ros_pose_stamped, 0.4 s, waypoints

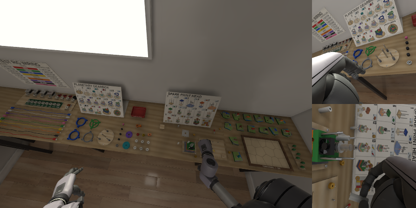R 203 -433 132, -10 -72 -69, 99 -8 -6, 0, tips 16 35 108, 21 54 110, 5 45 63, -12 43 56, -28 40 51. L 369 320 271, 0 0 -100, -100 0 0, 96, tips 15 12 123, 26 -105 124, 5 -106 125, -16 -106 122, -40 -102 103. Base. Head -28 58. Camera 221 -32 961, 47 -25 -85, -47 -88 0
right_pose: {position: {x: 0.2033, y: -0.4327, z: 0.1321}, orientation: {x: 0.666, y: 0.634, z: -0.308, w: 0.245}}
right_gripper: {position: 0.0000}
right_thumb: {thumb_x: 0.0156, thumb_y: 0.0347, thumb_z: 0.1082}
right_index: {index_x: 0.0215, index_y: 0.0540, index_z: 0.1100}
right_middle: {middle_x: 0.0050, middle_y: 0.0448, middle_z: 0.0630}
right_ring: {ring_x: -0.0117, ring_y: 0.0425, ring_z: 0.0555}
right_little: {little_x: -0.0278, little_y: 0.0402, little_z: 0.0507}
left_pose: {position: {x: 0.3691, y: 0.3198, z: 0.2712}, orientation: {x: -0.707, y: 0.707, z: 0.000, w: 0.001}}
left_gripper: {position: 0.0960}
left_thumb: {thumb_x: 0.0150, thumb_y: 0.0120, thumb_z: 0.1231}
left_index: {index_x: 0.0259, index_y: -0.1054, index_z: 0.1244}
left_middle: {middle_x: 0.0050, middle_y: -0.1062, middle_z: 0.1253}
left_ring: {ring_x: -0.0161, ring_y: -0.1063, ring_z: 0.1217}
left_little: {little_x: -0.0397, little_y: -0.1020, little_z: 0.1032}
base: {forward: 0.0000, left: 0.0000, turn_left: 0.000}
head: {pan: -0.488, tilt: 1.013}

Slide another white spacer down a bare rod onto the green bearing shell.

right_pose: {position: {x: 0.2407, y: -0.3654, z: 0.1516}, orientation: {x: 0.600, y: 0.555, z: -0.346, w: 0.461}}
right_thumb: {thumb_x: 0.0165, thumb_y: 0.0391, thumb_z: 0.1066}
right_index: {index_x: 0.0215, index_y: 0.0496, index_z: 0.1074}
right_ring: {ring_x: -0.0116, ring_y: 0.0421, ring_z: 0.0558}
right_little: {little_x: -0.0275, little_y: 0.0403, little_z: 0.0506}
left_pose: {position: {x: 0.3693, y: 0.3196, z: 0.2709}, orientation: {x: -0.707, y: 0.707, z: 0.000, w: 0.000}}
